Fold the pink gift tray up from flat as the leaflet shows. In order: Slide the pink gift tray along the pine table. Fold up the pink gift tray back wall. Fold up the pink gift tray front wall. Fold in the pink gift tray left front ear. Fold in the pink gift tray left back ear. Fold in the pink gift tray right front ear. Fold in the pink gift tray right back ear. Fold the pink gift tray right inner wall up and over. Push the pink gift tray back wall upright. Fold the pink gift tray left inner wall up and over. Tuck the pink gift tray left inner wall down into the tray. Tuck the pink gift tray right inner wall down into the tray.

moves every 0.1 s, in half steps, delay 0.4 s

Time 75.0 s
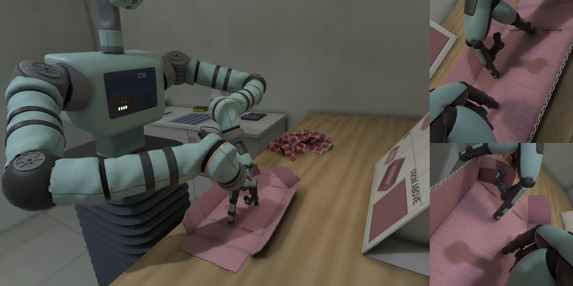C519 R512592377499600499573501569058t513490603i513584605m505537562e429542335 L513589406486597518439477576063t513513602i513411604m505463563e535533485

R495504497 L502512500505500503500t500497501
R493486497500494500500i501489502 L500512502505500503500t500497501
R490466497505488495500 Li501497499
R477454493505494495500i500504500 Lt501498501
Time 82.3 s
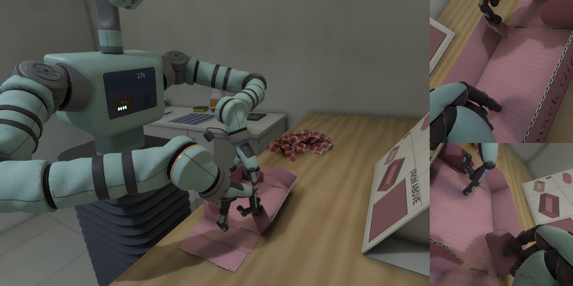C519 R511587360506600503590493544042t513502600i513577601m506537563e419540330 L515589404484597521439474575054t515507602i513417605m505463563e535533483

R493468505
R483444509500504500500
R479440511500510500500
R479442511500514500500 Lt501500500
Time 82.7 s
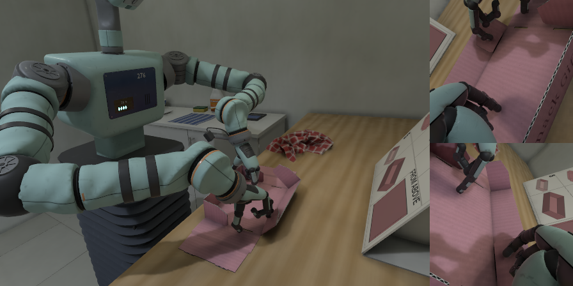C519 R516590362506600503590493544042t513502600i513576600m506537563e423542332 L515589404484597521439474575054t515507602i513417605m505463563e535533483

R482444513500516500500
R485456510500512500500
R493476505
hold
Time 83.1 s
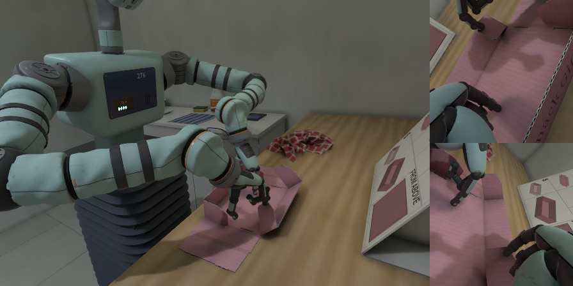C519 R513579363507600503592493539042t513502600i513577600m506537563e419535328 L515589404484597521439474575054t516507602i513417605m505463563e535533483

hold
hold
hold
hold
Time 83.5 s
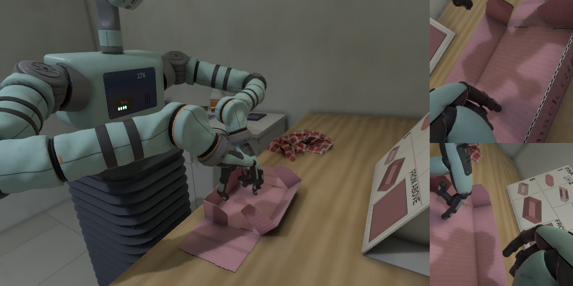C519 R510572365507600502594493533042t513502600i513577600m506537563e418532327 L515589404484597521439474575055t516507602i513417605m505463563e535533483

R503498504
hold
R500498502500502500500
R500498502
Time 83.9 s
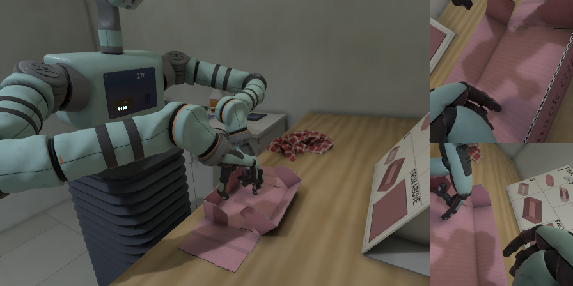C519 R510572365507600502594493533042t513502600i513577600m506537563e418532327 L515589404484597521439474575055t516507602i513417605m505463563e535533483

hold
hold
hold
hold
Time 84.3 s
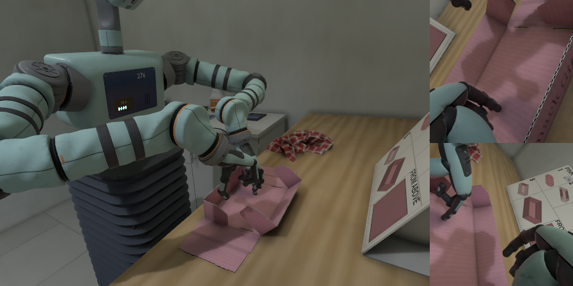C519 R510572365507600502594493532042t513502600i513577600m506537563e418532327 L515589404484597521439474575055t516507602i513417605m505463563e535533483

Lt499499500
hold
R495500497500496500500t500503496i500496495
R481502481503484495500t500505494i500495494 L495514507504500501500
R471504466505474491500i500495494 L495514507504500499500
R466504459506470489500t500504495i500496495 L493514507504500497500
R466504459506470489500t500504496i500497497 L493516509502500500500
R466504459504472489500t500503500i500497499 L495514509502500500500
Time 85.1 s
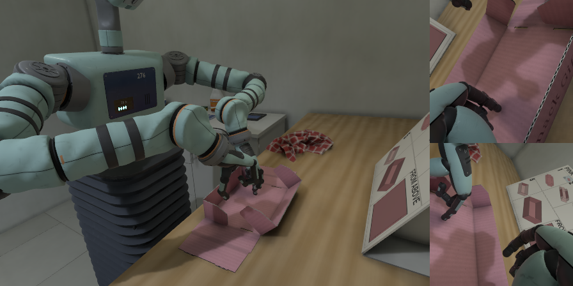C519 R510572364508600503593492535039t513503598i513574597m506537563e416532326 L515589404485597520439474575054t516507602i513417606m505463563e535533483

R466510462506470489500t500499500i500500499 L495514509504500499500
R465524469508470489500t500500499
R464538473511468490500t500501498
R464542473511468490500
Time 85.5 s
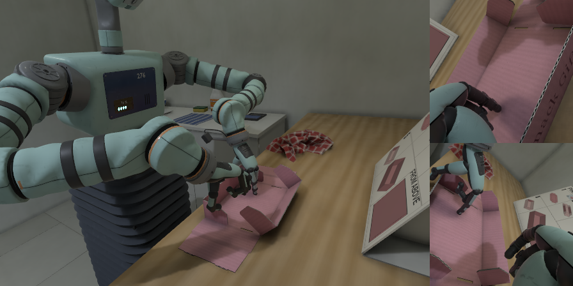C519 R502574355515598510582482554031t513509592i513569591m506537563e405534325 L515590404488598518438478575054t516507602i513417605m505463563e534534483

R471542478509472491500i500499501
R482542488507484493500
R495534497
R500518502
